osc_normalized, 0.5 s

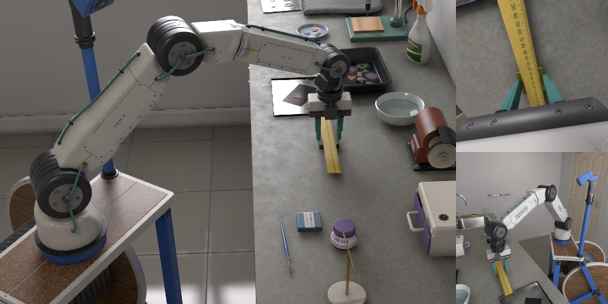R 650 567 28, 0 0 -100, 84 54 0, 44. Camera 1409 -983 1209, -47 66 -58, 84 55 -5

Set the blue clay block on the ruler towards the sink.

[0.044, -0.117, 0.231, 0.000, 0.000, 0.000, -0.39]
